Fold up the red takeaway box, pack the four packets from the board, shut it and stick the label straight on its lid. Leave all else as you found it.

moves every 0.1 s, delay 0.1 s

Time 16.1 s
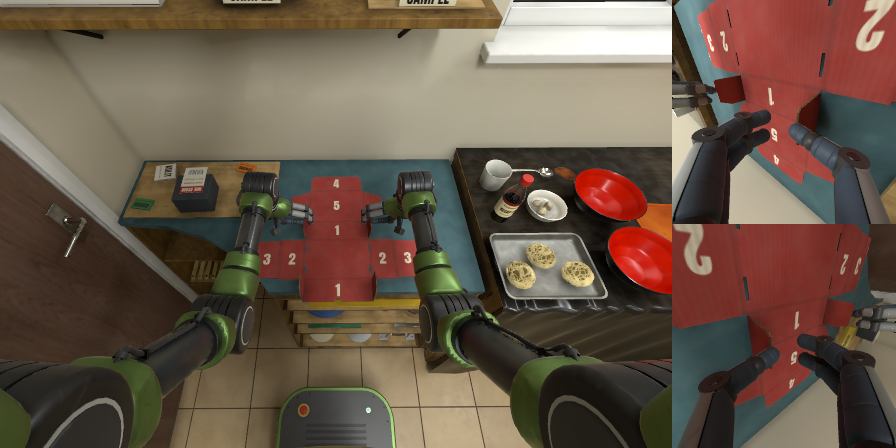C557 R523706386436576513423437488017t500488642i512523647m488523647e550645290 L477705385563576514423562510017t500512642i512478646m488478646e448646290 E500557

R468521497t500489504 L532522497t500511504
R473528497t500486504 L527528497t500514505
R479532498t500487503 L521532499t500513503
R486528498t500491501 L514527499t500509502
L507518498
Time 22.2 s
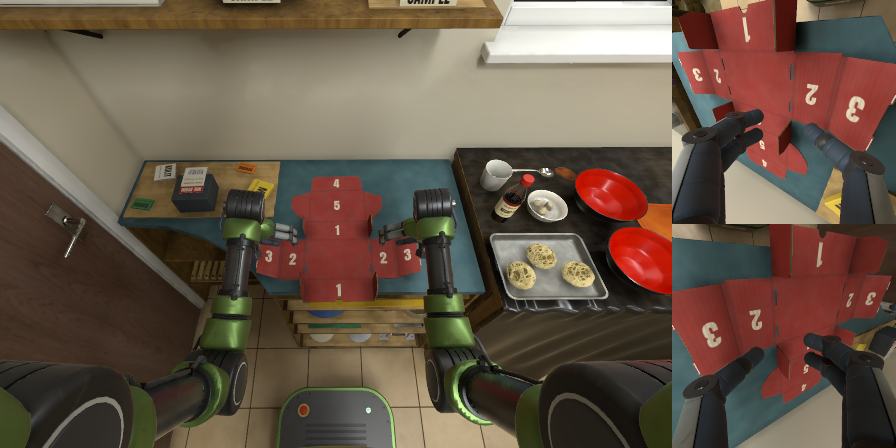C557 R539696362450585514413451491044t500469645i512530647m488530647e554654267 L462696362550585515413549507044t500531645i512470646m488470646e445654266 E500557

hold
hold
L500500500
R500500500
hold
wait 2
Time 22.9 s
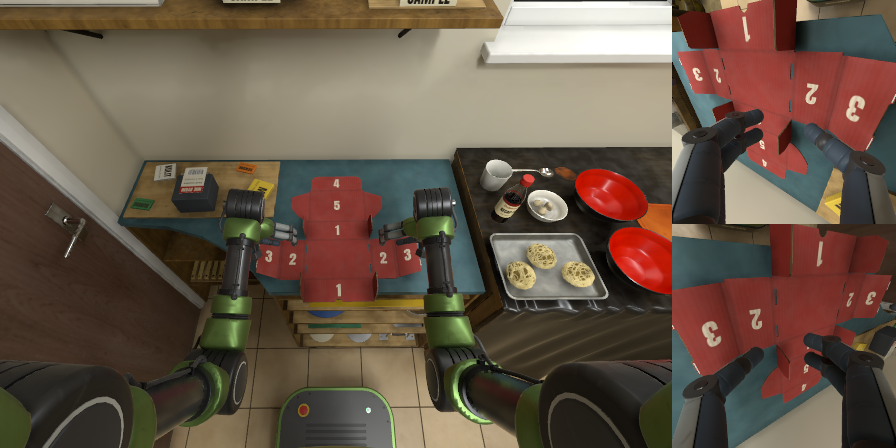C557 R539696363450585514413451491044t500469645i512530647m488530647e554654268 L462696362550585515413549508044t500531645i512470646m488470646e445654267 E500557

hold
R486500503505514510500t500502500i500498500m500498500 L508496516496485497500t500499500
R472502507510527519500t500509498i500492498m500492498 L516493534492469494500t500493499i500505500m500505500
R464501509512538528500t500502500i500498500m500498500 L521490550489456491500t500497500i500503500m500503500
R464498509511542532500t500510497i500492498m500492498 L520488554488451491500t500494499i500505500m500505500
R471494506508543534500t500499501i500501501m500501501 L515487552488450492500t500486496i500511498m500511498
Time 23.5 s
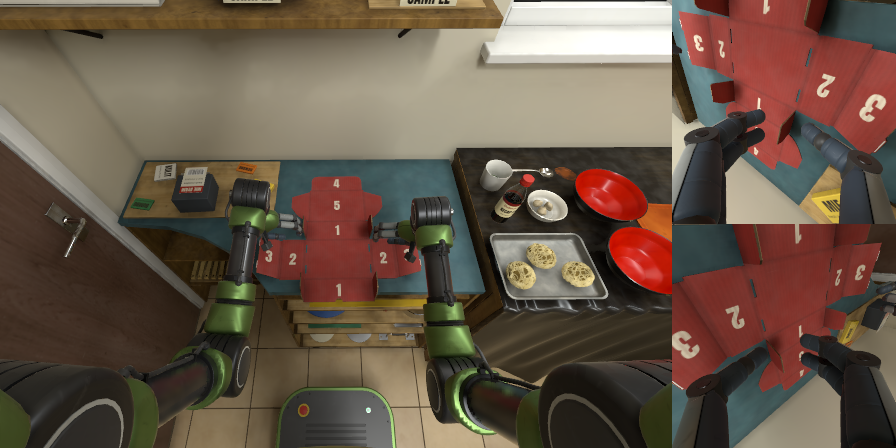C557 R531696366441572536424435508035t500474645i512525646m488525646e554656259 L466694373549584524419554476037t500527645i512473646m488473646e447650280 E500557

R477491502505544535500 L511486549488449493500t500498500i500502500m500502500
R484490498502544536500 L506486545488449494500t500504502i500498501m500498501
R489491495499543537500 L502487541487449494500
R495493491496542537500 L498488536487449494500t500505501
R500495489493541537500 L495490531486449494500i500499500m500499500
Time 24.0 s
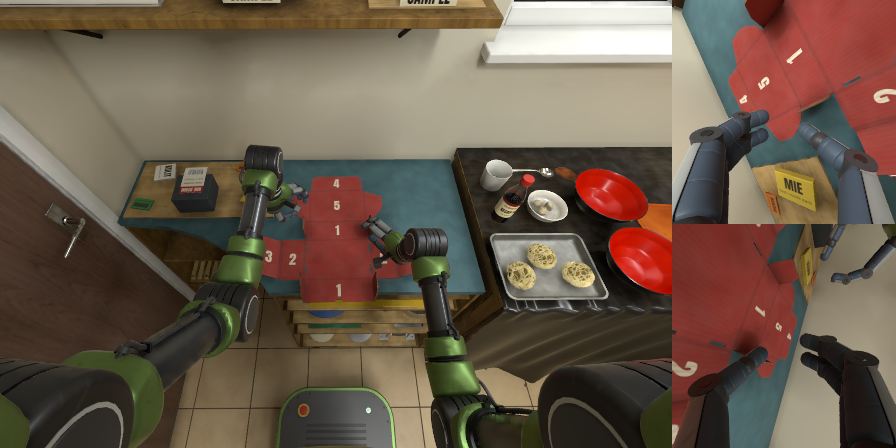C557 R523693367448542574477409535035t500473645i512526647m488526647e554657244 L470690392534585540461551423034t500526646i512474647m488474647e449640299 E500557

R504498485491541537500 L493491525486449494500
R506501482489540538500 L491493520485449494500
R508504477486539538500 L491496514485450494500
R509507474484538538500 L492498508484450494500
R509509470482537538500 L493502502484450494500
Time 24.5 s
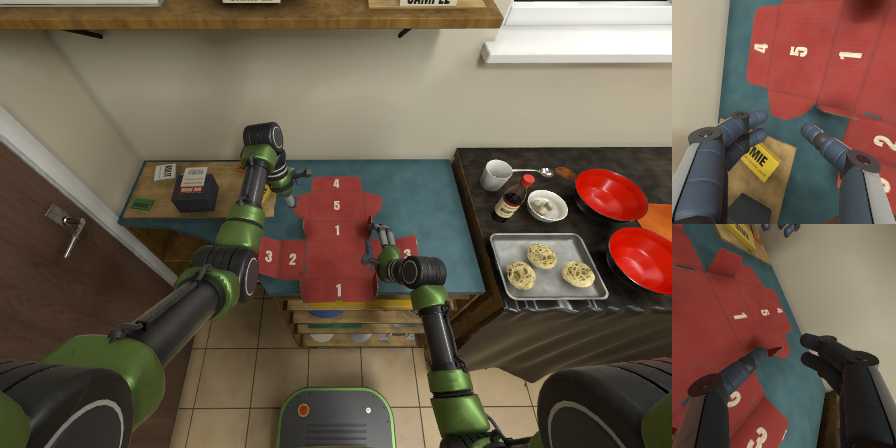C557 R525692362474534590539418542035t500473645i512526647m488526647e555656233 L467687401515591540520537409036t500527645i512474647m488474647e449632309 E500557

R507512468481536539500 L495505498483450494500
R505514464480535539500 L498508493483450494500
R503515462479534539500 L502511488482451494500
R501516460477532539500 L507515482482451494500
R499515460478530537500 L512519477481451495500
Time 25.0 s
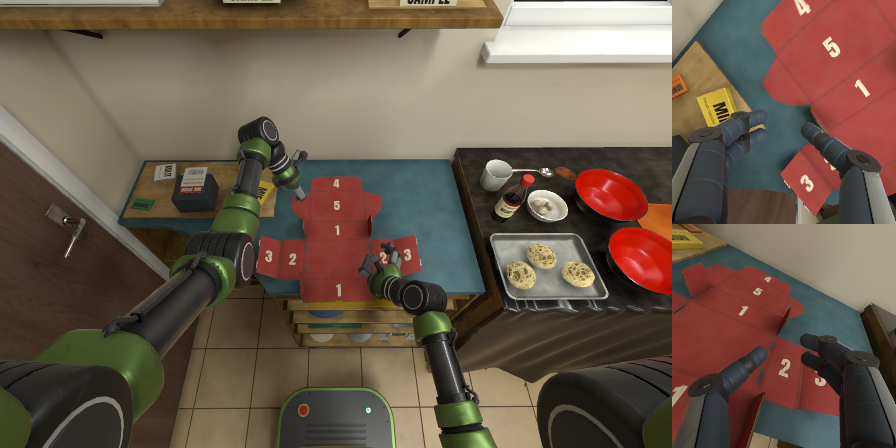C557 R528698348498553585593469521035t500473645i512526647m488526647e558653218 L465690400500598520581512443036t500527645i512474647m488474647e447628313 E500557

R498511470483521527500 L518524472482451496500
R498506482491512515500 L522525469483453497500
L519519475487466498500
L511511484493480499500
hold
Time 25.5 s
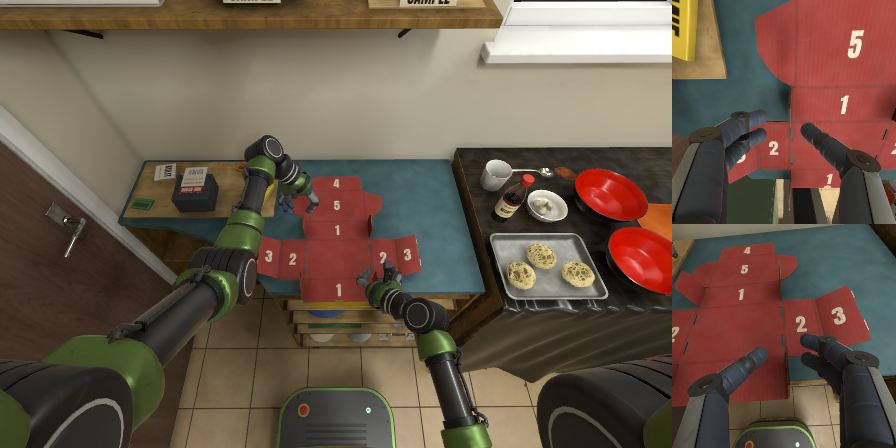C557 R528702339499567574600500501035t500473645i512526647m488526647e559651214 L472699390499600496600501498036t500527645i512474647m488474647e448634306 E500557

R500500499500500500500
R500499499
hold
R500505499 L500505499
R500516499 L500516499
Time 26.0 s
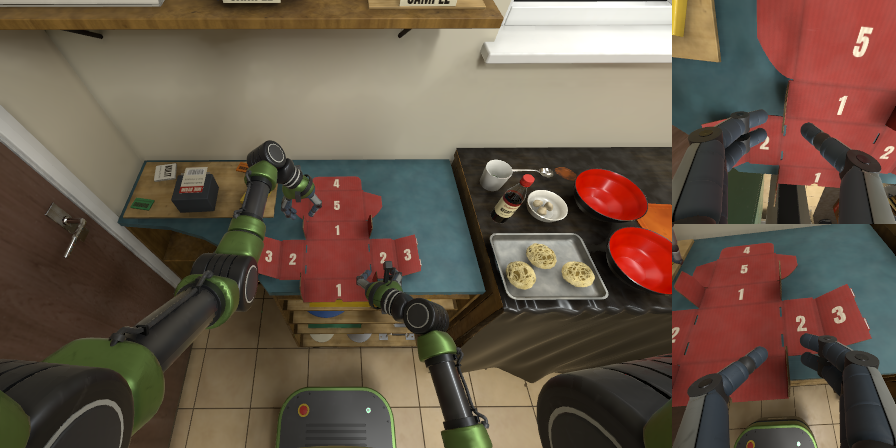C557 R528702339499567574600500501035t500473645i512526647m488526647e559651213 L473700389500600495600500502036t500527645i512474647m488474647e448635305 E500557

R499527499 L500526499
R499533498 L500533498
R499529498 L500529498
R500519498 L500518498
hold
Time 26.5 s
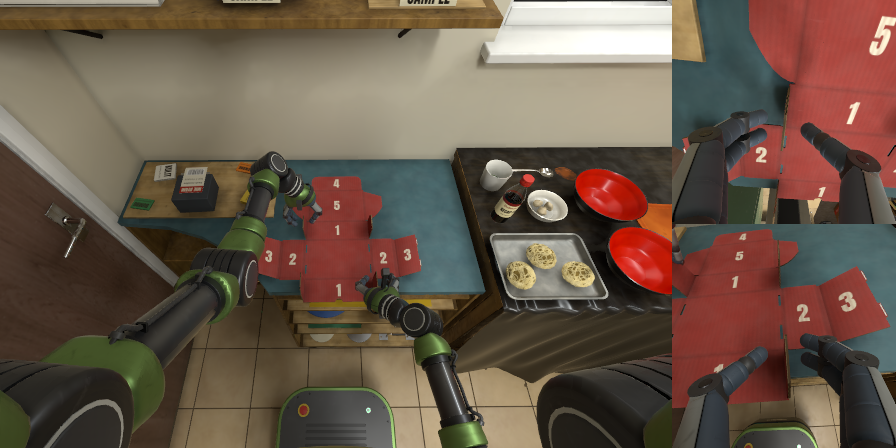C557 R528712339499567574600500501035t500473645i512526647m488526647e559652215 L473711389500600495600500502036t500527645i512474647m488474647e449633307 E500557

hold
Rt500505500i500495500m500495500 Lt500495500i500505500m500505500
hold
Rt500505500i500494500m500494500 Li500505500m500505500
Rt500505500i500494500m500494500 Lt500495500i500505500m500505500
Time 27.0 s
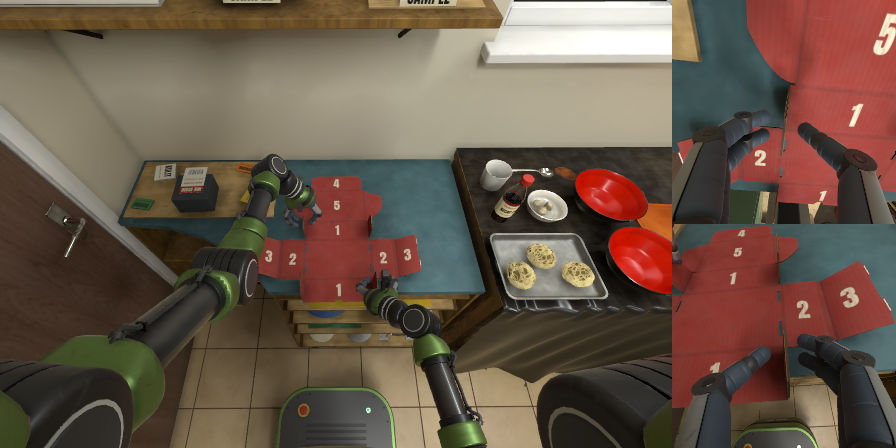C557 R528713339499567574600500501028t500477645i512522647m488522647e559652216 L473711389500600495600500502028t500523645i512478647m488478647e449633308 E500557

Rt500505500i500495500m500495500 Lt500495500i500505500m500505500
Rt500505500i500494500m500494500 Li500505500m500505500
Rt500505500i500494500m500494500 Lt500495500i500505500m500505500
Rt500505500i500494500m500494500 Lt500495500i500505500m500505500
Rt500505500i500494500m500494500 Li500505500m500505500
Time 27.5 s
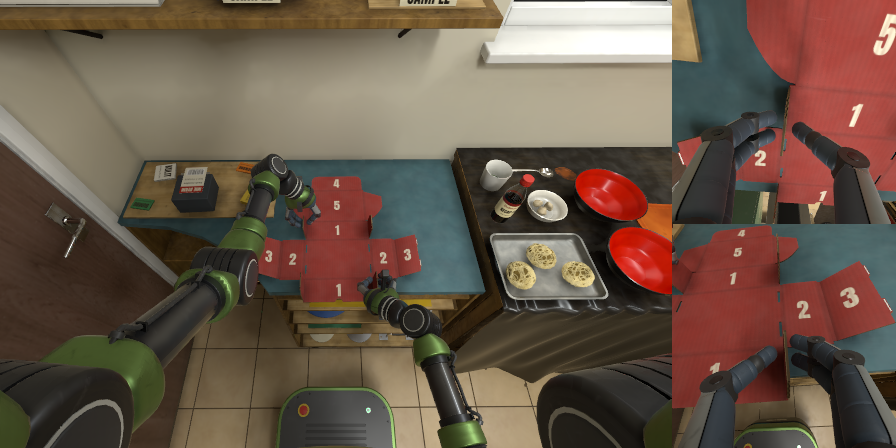C557 R528713339499567574600500501011t500485645i512513647m488513647e559652216 L473711389500600495600500502014t500516645i512485647m488485647e449633308 E500557

Rt500505500i500494500m500494500 Lt500495500i500505500m500505500
Rt500505500i500494500m500494500 Lt500495500i500505500m500505500
Rt500505500i500494500m500494500 Lt500495500i500505500m500505500
Rt500503500 Lt500495500i500505500m500505500
Rt500509495i500493496m500493496 Lt500495500i500505500m500505500
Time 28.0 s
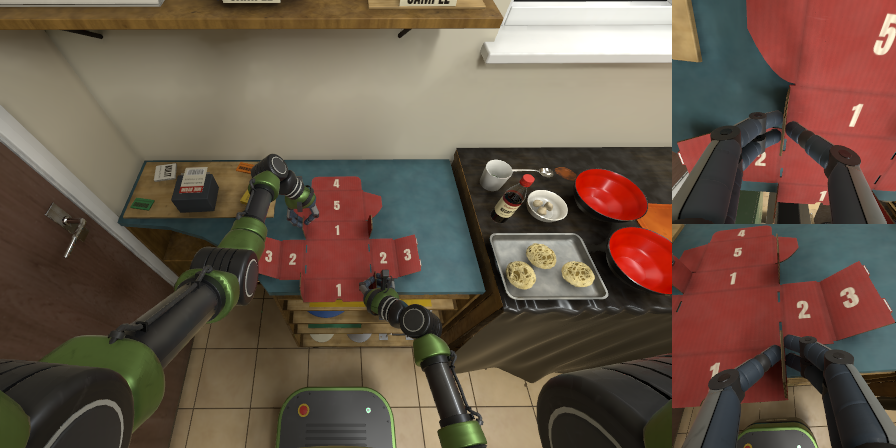C557 R528713339499567574600500501000t500490646i512507648m488507648e559652215 L473711389500600495600500502001t500510646i512492647m488491647e449633308 E500557

Rt500518490i500486492m500486492 Lt500496498i500504498m500504498
Rt500524485i500481489m500481489 Lt500487492i500511494m500511494
Rm500482490 Lt500479486i500517490m500517490
Rt500522487i500481490 Lt500477486i500518490m500518490
R499501499 L501500498
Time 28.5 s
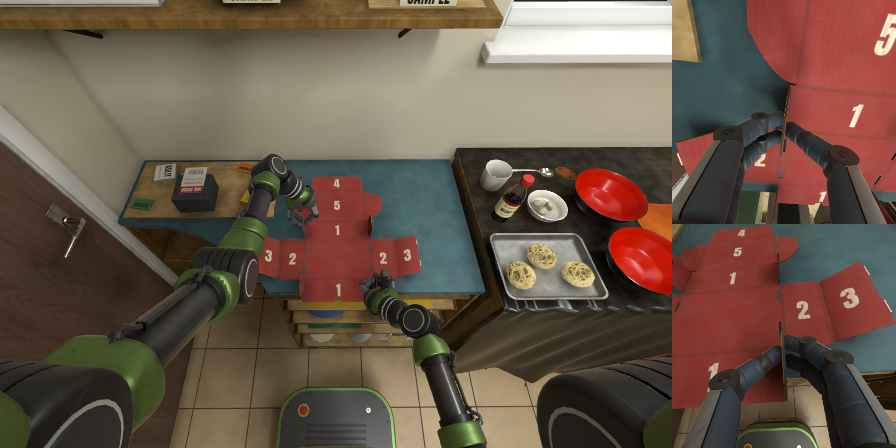C557 R528713339499567574600500501000t500492644i512506646m488506646e559652215 L473711389500600495600500502000t500507644i512494646m488493646e449633308 E500557

R498503501 L503503496t500479488
R497504502498500500500 L504503495502500500500
R498502504494500500500 L503502493506500500500
R499501506490500500500 L502500491509500501500
R500500507487500500500 L501500490511500501500
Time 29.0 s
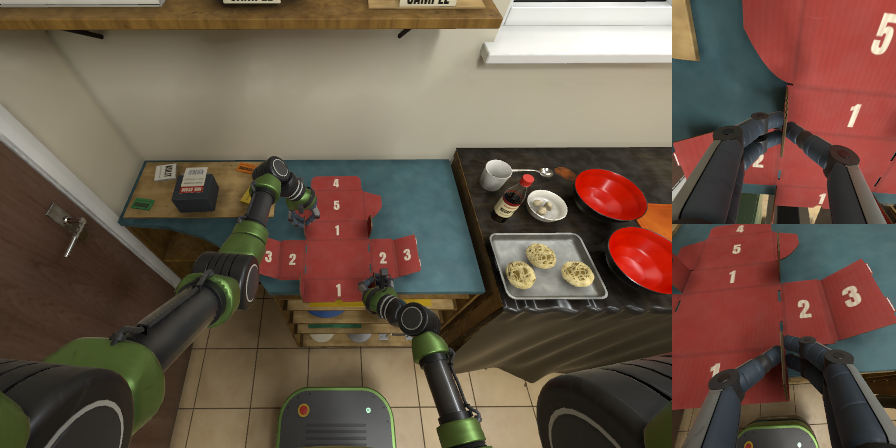C557 R527713340499570571600500501000t500492644i512506646m488506646e559652218 L473711388499600500600501502000t500507644i512493646m488494646e449637304 E500557

R500500507486500500500 L501499490512500501500
R500499508486500500500 L501499490513500501500
R500500508486500500500 L501499489513500501500
R500499508487500500500 L500499490513500501500
R500500507487500500500t500521488m500480490 L500499490513500501500
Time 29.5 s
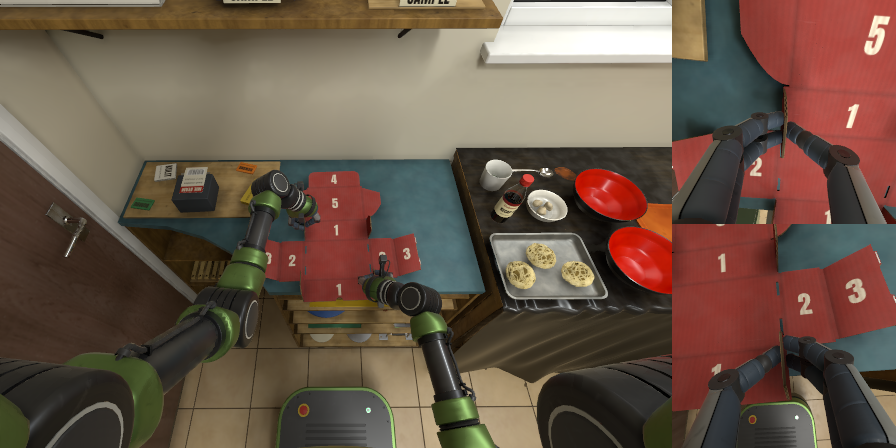C557 R527713342499582557600500501000t500492644i512506646m488507646e557655226 L474710386497598517600502502000t500507644i512493646m488494645e449646290 E500557

R500500508486500500500 L500499490513500500500
R500500508486500500500 L501499489514500500500
R500500508486500500500 L501499489514500500500
R500500508486500500500 L501499489514500501500
R500500508486500500500 L501500490513500501500i500519490m500516493
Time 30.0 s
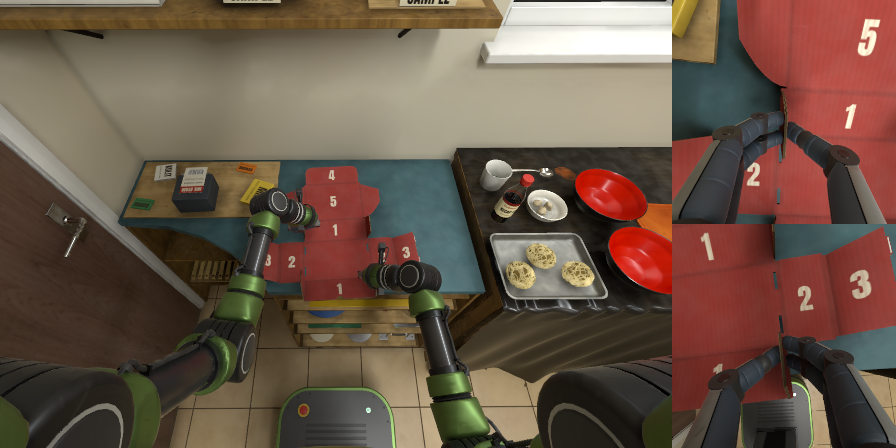C557 R527712345499591542600500502000t500492644i512505645m488507646e555656236 L474710383496594535600503503000t500508644i512493646m488494645e448651277 E500557

R500501508486500500500 L501500490513500501500
R500501507486501500500 L501501490513500501500
R500501507486501500500 L501501489514500501500
R500502507486501500500 L500502489514500501500
R500502508486500500500i500483492m500479489 L500502489514500501500
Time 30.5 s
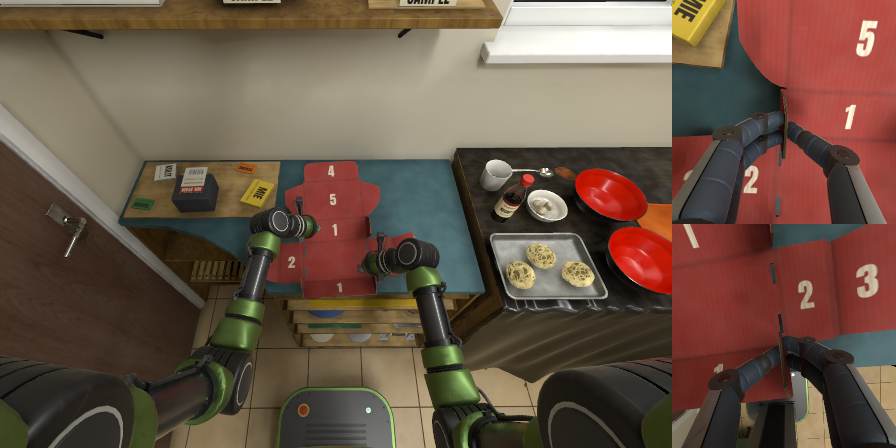C557 R527712347500597525600500501000t500492644i512505645m488507646e554657248 L474709380495586551600504504000t500508644i512493646m488494645e447655265 E500557

R500502508486500500500 L500503490514500501500
R500502508486500500500 L501503490514499501500
R500503507486500500500 L501504490513499500500
R500503507487500500500 L500504489513499500500
R500503507487500500500 L500505489513500500500
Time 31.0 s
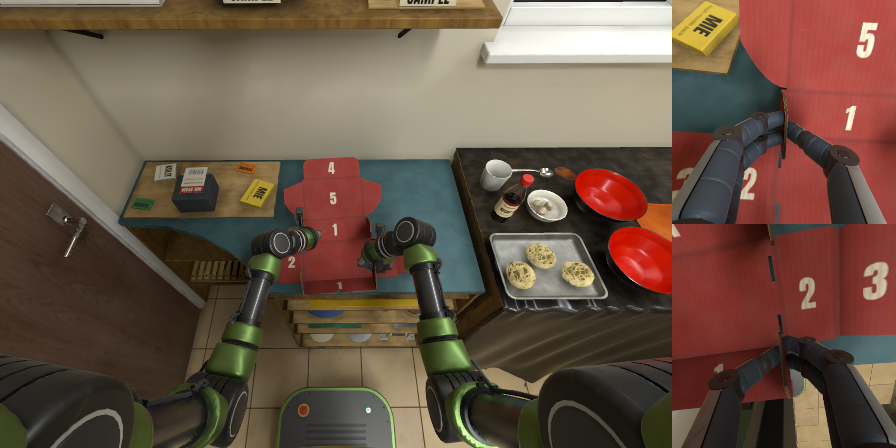C557 R527712350500600507600500502000t500492644i512505645m488507646e553656260 L474709377493575565600504506000t500508644i512493646m488494645e445656255 E500557

R500505509488500500500 L500506488516500501500
R500508512490500500500 L501508487520500501500
R500511515 L501510485519499501500
R500514516 L499511484515499501500
R500517515 L499512484
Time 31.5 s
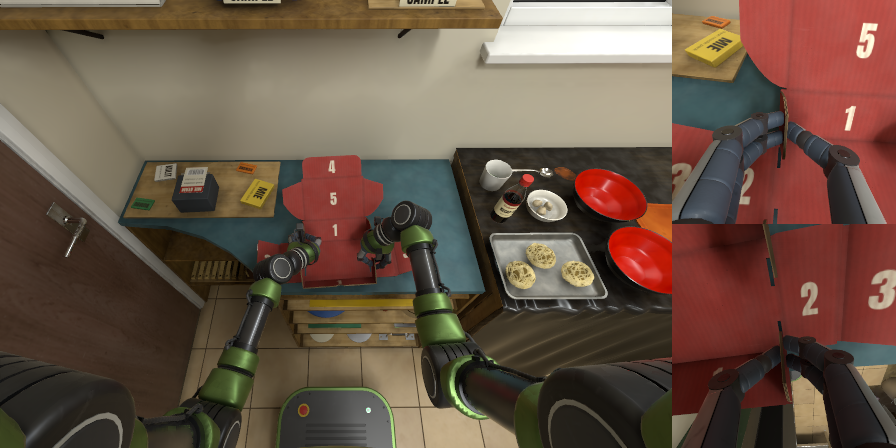C557 R527714355500600495600500502000t500492644i512506646m488507646e552653273 L474710373492558581600504507000t500508644i512493646m488494645e443657245 E500557

R500518513 L499513485
R499518510 L500514487
R499517507t500520489i500481490 L500515489
R499515504 L500516490
R500511502 L499517490i500518492m500517491
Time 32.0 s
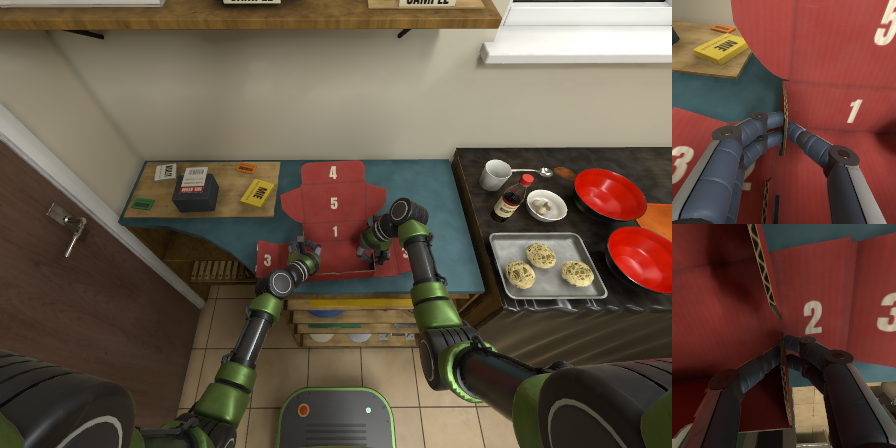C557 R527719359500600494600500502000t500493644i512507647m488507645e551652278 L474712369491554584600504508000t500507644i512493645m488494646e442657241 E500557

L499517492
L499516494
L500516496
L500515497
Ri500480489 L500514499
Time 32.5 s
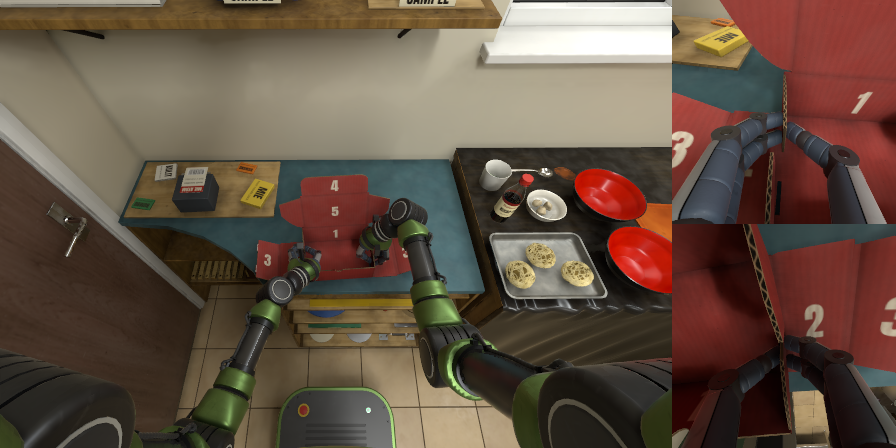C557 R527719360500600494600500502000t500493644i512507647m488507645e551651279 L474716366491554584600504508000t500507643i512493645m488494646e442657240 E500557

L499513501499500500500
L499512502
L499512503
L499512503500500501500
L499513504
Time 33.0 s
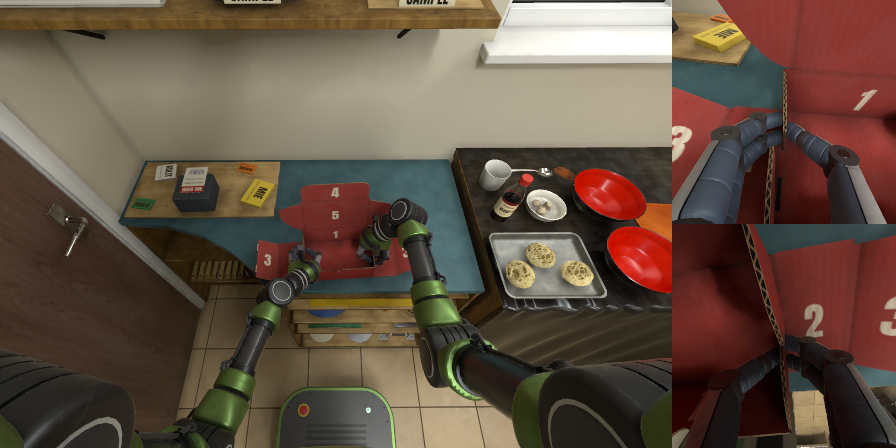C557 R527719360500600495600500502000t500493644i512507647m488507645e551651279 L474717366491555583600504508000t500507643i512492645m488493646e442657240 E500557

hold
L500513504501501500500
hold
hold
hold
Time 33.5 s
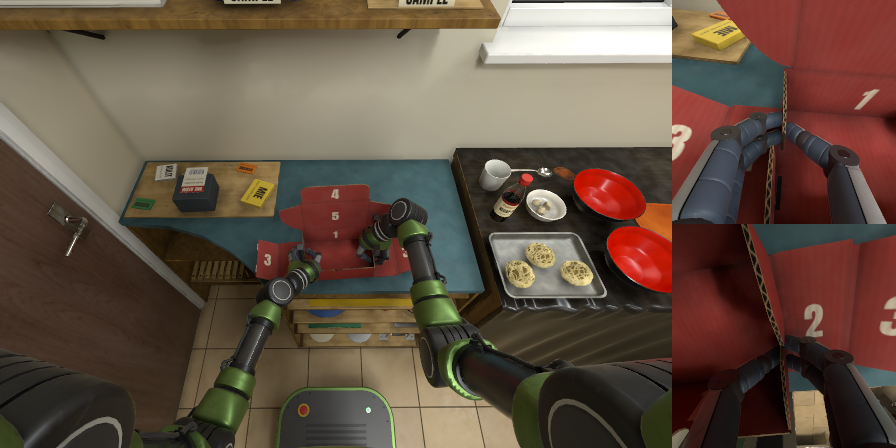C557 R527719360500600495600500502000t500493644i512507647m488507645e551651279 L474717366491556582600503508000t500506643i512492645m488493646e442657241 E500557

Rt500520490i500479488m500480491
Rt500515493i500484492m500485494 L500511504503501501500
R500501500t500505498i500494498m500495498
R500497499t500499500i500501500m500501500
R500492500t500498500i500502500m500502500
R500485501t500497500i500503500m500503500
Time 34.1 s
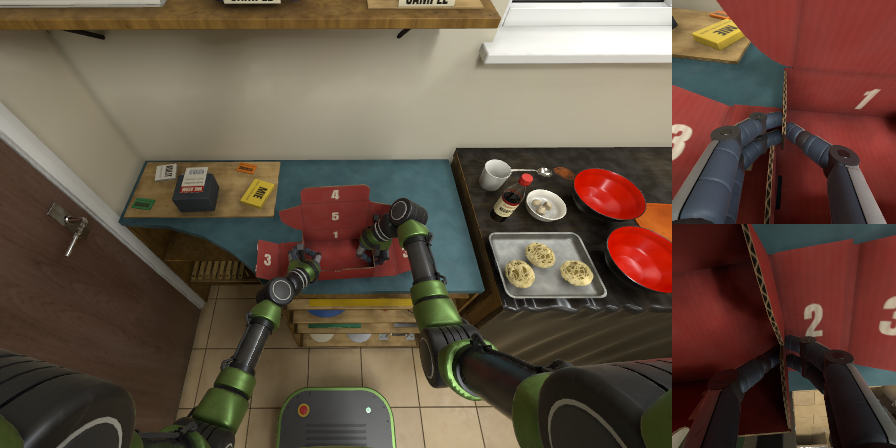C557 R527719360500600495600500502000t500491644i512508647m488508646e551652278 L474717366491556582600504508000t500506643i512492645m488493646e442657240 E500557

R499475502t500497499i500504499m500504499 L500511504
R499466502t500487500i500514499m500512500
R499460502t500487501i500514500m500513501
R503460503500499501500i500511500m500511501
R521470506506495506500t500495501
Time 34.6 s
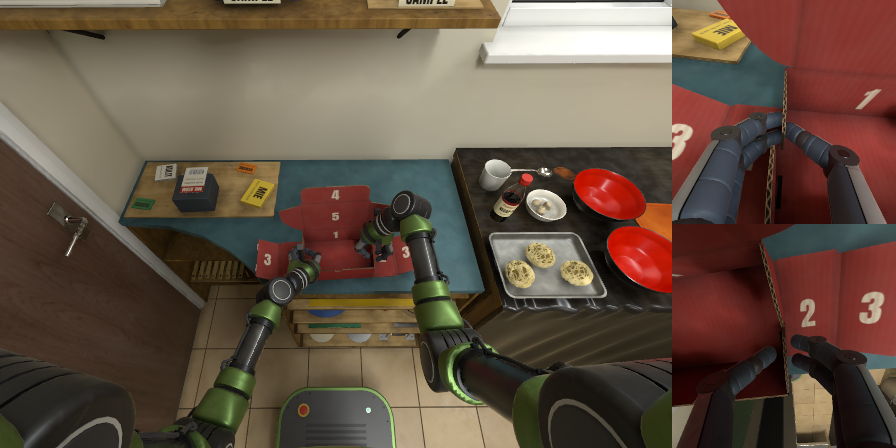C557 R527707360500600495600500502025t500478645i512521647m488520646e551652277 L474717366491556582600504508000t500506643i512492645m488493646e442657241 E500557

R542484510512491514500
R559496511517490522500
R567502512519493529500
R567506513521500533500
R564511515521507533500
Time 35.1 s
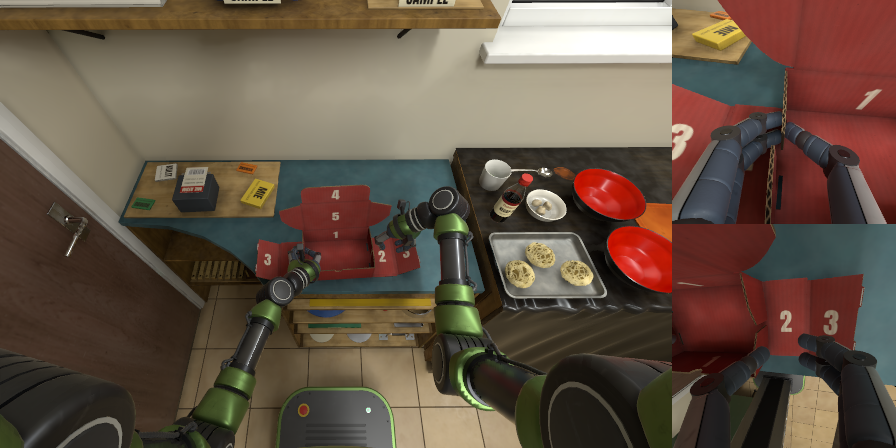C557 R542701362480597510597519512031t500476645i512524647m488524646e558653275 L474717366491556582600504508000t500506643i512492645m488493646e442657241 E500557

R554521521522515527500
R542529526522519519500
R526527522516517510500
hold
R504508507
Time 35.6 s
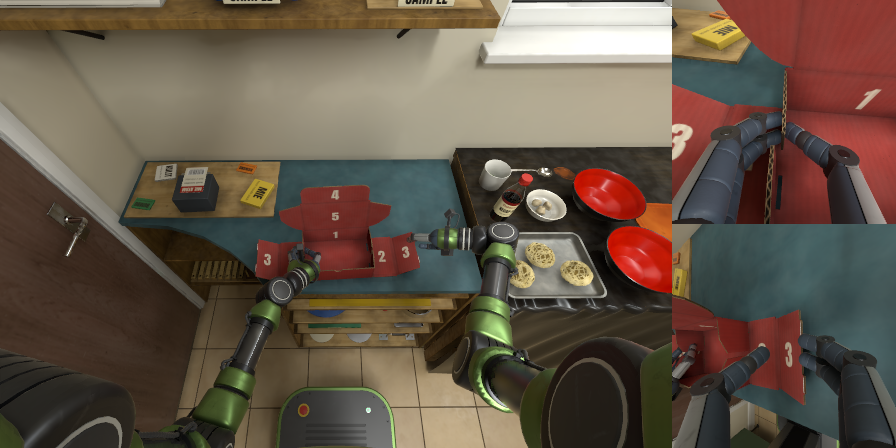C557 R562709371452576544586550507031t500475645i512524647m488524646e567652274 L474717366491556582600504508000t500506643i512492645m488493646e441657241 E500557

R500503504501501500500
hold
hold
hold
R495518499500501500500
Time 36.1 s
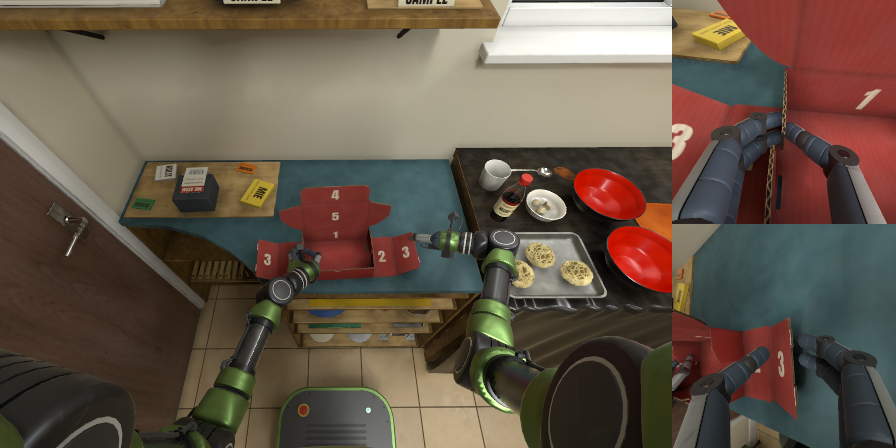C557 R563709372453575546586550507031t500475645i512524647m488524646e567652274 L474717366491556582600504508000t500506643i512492645m488493646e442657241 E500557

R490532496500501499500t500504500i500496500m500496500
R482531495500501494500t500505500i500495500m500495500
R475517497500501488500i500495500
R471504499501501483500t500505500i500495500m500495500
R470499499501500481500t500502499i500498499m500498499
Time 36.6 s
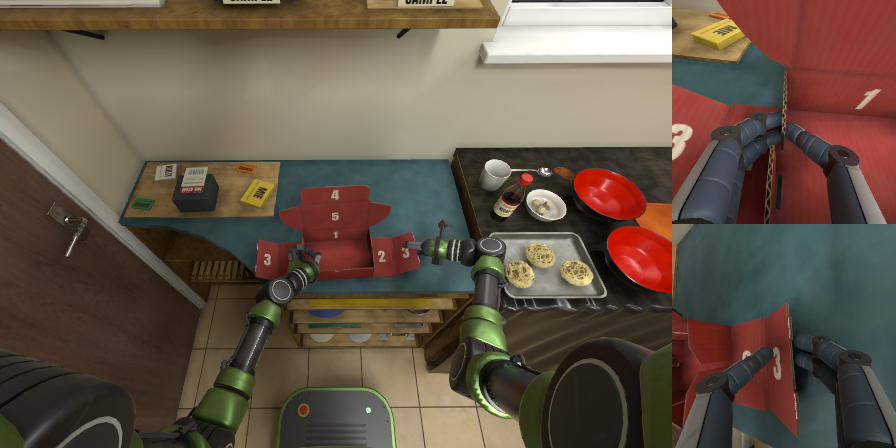C557 R556717370461579547591542506021t500481645i512519647m488519647e563654269 L474717366491556582600504508000t500506643i512492645m488493646e442657241 E500557

R472499500501500481500t500507497i500494498m500495498
R476501501501500482500t500511496i500491497m500491497
R484502501501500487500t500512495i500490496m500491497
R491502502t500509497i500492497m500493498
R496501502t500492504i500503502m500505503
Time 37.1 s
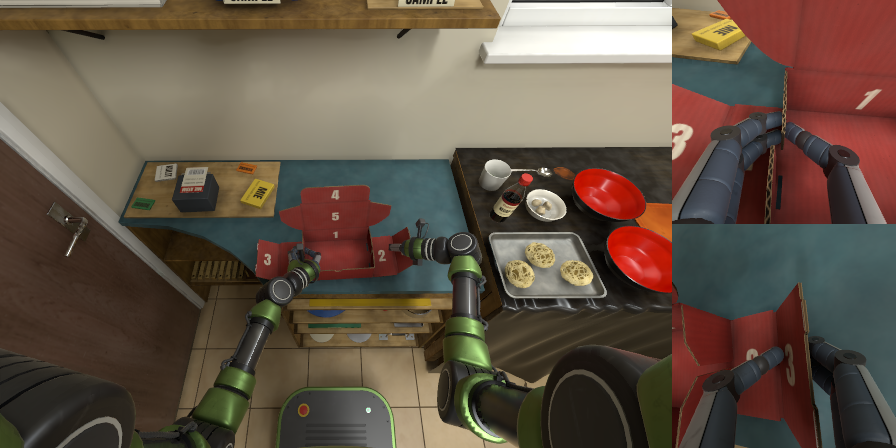C557 R549717369479585549598521506001t500493641i512512644m488509643e557656262 L474717366491556582600504508000t500506643i512492645m488493646e442657241 E500557

Ri500505503
Rt500497502i500500501m500501501
Rt500508497i500493498m500494498
Rt500513494i500489496m500490496
Ri500490496
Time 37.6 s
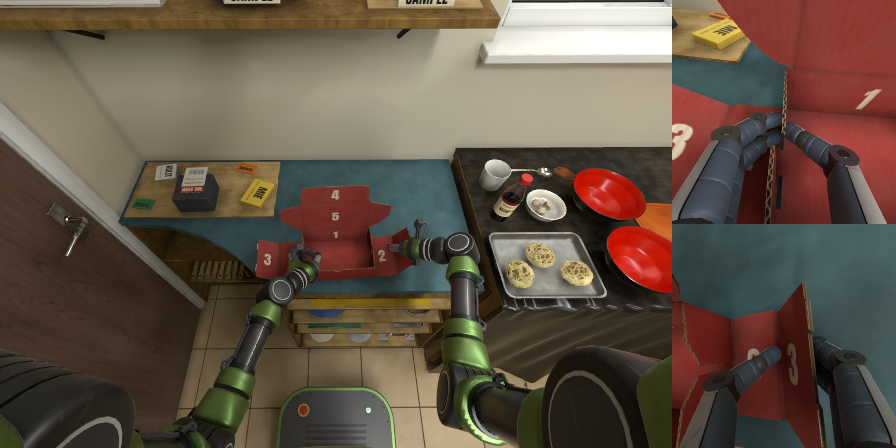C557 R549717369479585549598520506001t500493642i512512645m488509645e557656262 L474717366491556582600504508000t500506643i512492645m488493646e442657241 E500557

Rt500507498i500491497m500493498
R498499502t500503499i500494498m500495499
R495489502500500495500t500504499i500493498
R490477502500500491500t500505498i500492497m500494498
R484469501501500486500
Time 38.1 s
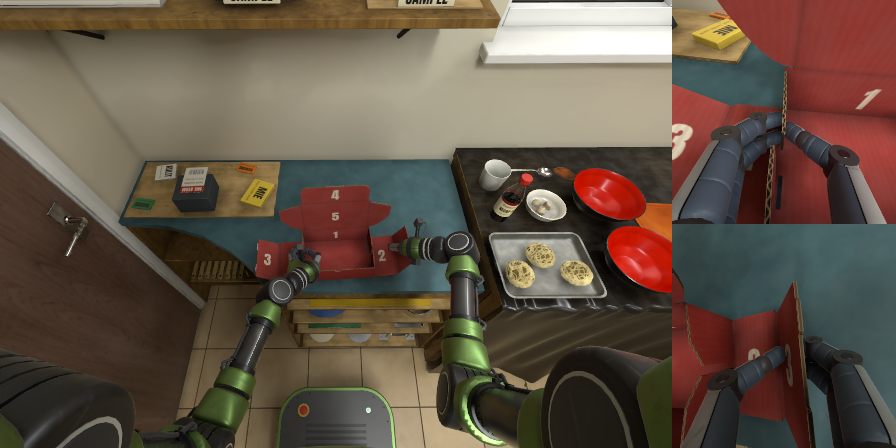C557 R548715369482585549598517506000t500494642i512511645m488508645e556656261 L474717366491556582600504508000t500506643i512492645m488493646e442657241 E500557

R479465501501500485500t500507497m500493497
R474467500501500485500
R471469501501500485500
R467474500501500485500t500508496i500493497
R464479500501500485500m500492497
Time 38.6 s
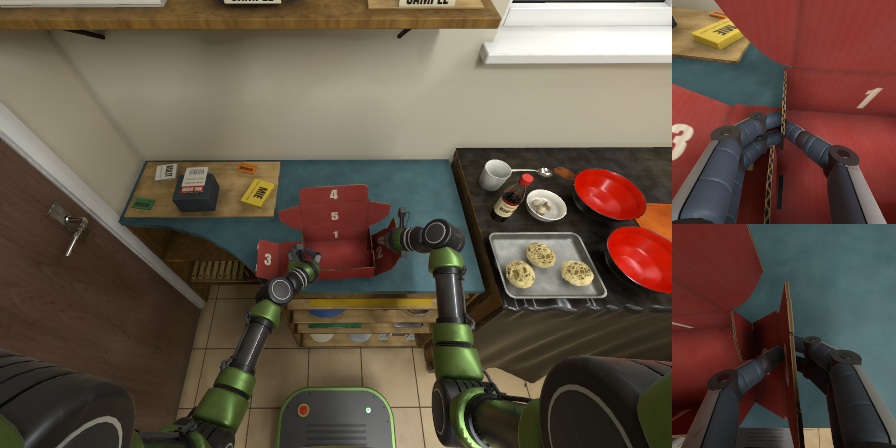C557 R539702368500587550600496506000t500493642i512510645m488508645e554657256 L474717366492556582600503508000t500506643i512492645m488493646e442657241 E500557

R461484500501500486500i500493498
R461488500501500487500
R471493500501500491500
R485497501500500496500t500507497i500496498m500493497
R506502503499500505500t500502499i500499499m500498499
